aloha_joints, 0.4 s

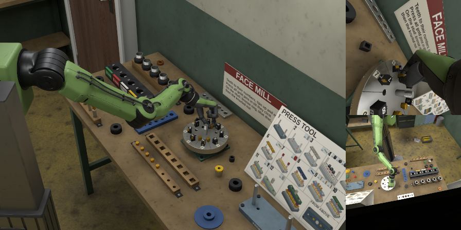R joints 12 47 58 -65 36, 386 -680 879, -40 -29 -87, 58 -82 1, 1, tips 15 36 123, 16 58 126, 7 45 63, -11 43 56. Torso joints 802. Base. Camera -1044 -579 2063, 78 3 -62, 4 -100 -1
[0.214, 0.818, 1.011, -1.130, 0.634, 0.01, 0.015, 0.036, 0.123, 0.016, 0.058, 0.126, 0.007, 0.045, 0.063, -0.011, 0.043, 0.056, 0.802, 0.000, 0.000, 0.000]

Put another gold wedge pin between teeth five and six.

[0.219, 0.818, 1.007, -1.133, 0.629, 0.04, 0.015, 0.033, 0.124, 0.015, 0.060, 0.126, 0.007, 0.045, 0.064, -0.011, 0.043, 0.056, 0.802, 0.000, 0.000, 0.000]
